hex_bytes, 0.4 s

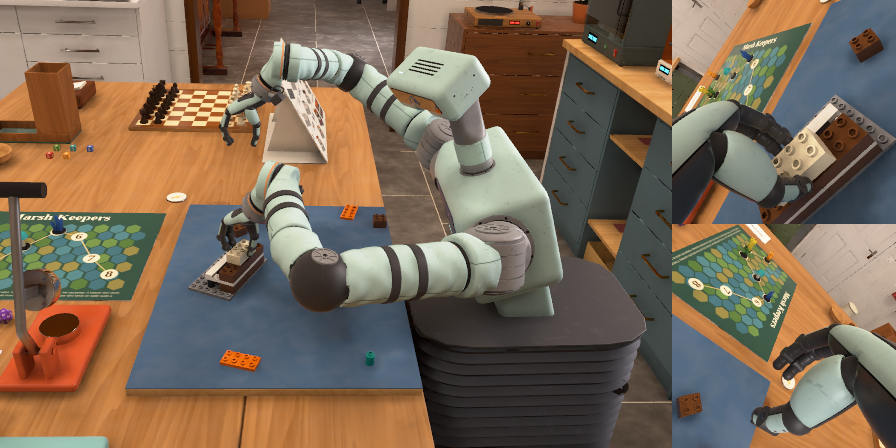R -189 535 1293, 0 100 0, -99 0 14, 39, tips 13 13 105, 21 65 105, 5 65 105. L -170 686 1087, 1 100 1, 92 0 -40, 25, tips 13 -20 104, 20 -58 105, 5 -58 105. Base. Camera 775, 2 50 87, 100 -3 0

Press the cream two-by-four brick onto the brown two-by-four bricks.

80080080080080080083C8008008008008008008008008007F97FE83B800800800DDA800800800800800800800800800800800800
